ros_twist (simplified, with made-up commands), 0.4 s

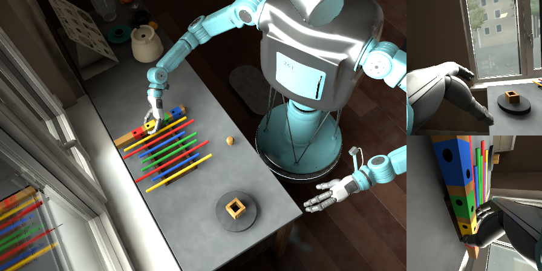R 566 -461 739, 64 -29 -71, 41 91 0, 39, tips 15 19 124, 24 72 125, 7 74 125. L 526 268 894, 40 -64 -65, -87 -4 -49, 96, tips 15 12 123, 21 -106 124, 4 -106 125. Base. Camera 1021 340 2094, -35 -37 -86, -58 80 -11

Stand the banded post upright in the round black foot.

right_twist: {linear: {x: 0.000, y: 0.000, z: 0.000}, angular: {x: 0.00, y: 0.00, z: 0.00}}
right_gripper: {position: 0.026}
right_thumb: {thumb_x: 0.000, thumb_y: 0.016, thumb_z: 0.000}
right_index: {index_x: -0.002, index_y: -0.031, index_z: 0.000}
right_middle: {middle_x: 0.000, middle_y: -0.019, middle_z: 0.000}
left_twist: {linear: {x: 0.000, y: 0.000, z: 0.000}, angular: {x: 0.00, y: 0.00, z: 0.00}}
left_gripper: {position: 0.096}
left_thumb: {thumb_x: 0.000, thumb_y: 0.000, thumb_z: 0.000}
left_index: {index_x: 0.000, index_y: 0.000, index_z: 0.000}
left_middle: {middle_x: 0.000, middle_y: 0.000, middle_z: 0.000}
cmd_vel: {linear: {x: 0.000, y: 0.000}, angular: {z: 0.000}}
